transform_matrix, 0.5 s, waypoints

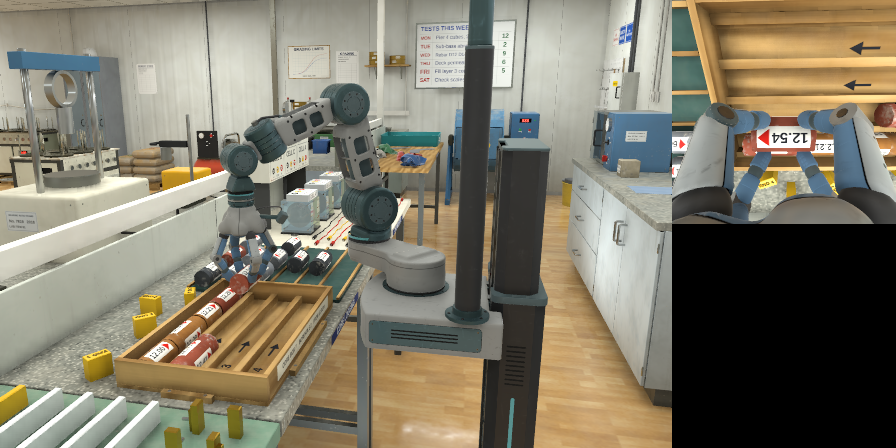R 444 112 123, -1 -1 -100, 72 69 -1, 55, tips 0 -36 156, 37 0 156, 0 38 156, -38 0 156. Base. Camera -46 1262 537, 22 -94 -24, -97 -23 -1
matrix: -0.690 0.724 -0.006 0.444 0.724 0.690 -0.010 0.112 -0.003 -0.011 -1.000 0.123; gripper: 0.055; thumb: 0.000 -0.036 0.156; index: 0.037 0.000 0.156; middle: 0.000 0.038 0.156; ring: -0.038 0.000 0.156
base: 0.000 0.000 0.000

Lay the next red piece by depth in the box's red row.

matrix: -0.702 0.712 -0.001 0.449 0.712 0.702 -0.005 0.257 -0.002 -0.004 -1.000 0.105; gripper: 0.041; thumb: 0.000 -0.012 0.145; index: 0.001 0.003 0.138; middle: -0.002 -0.001 0.136; ring: 0.000 0.003 0.137
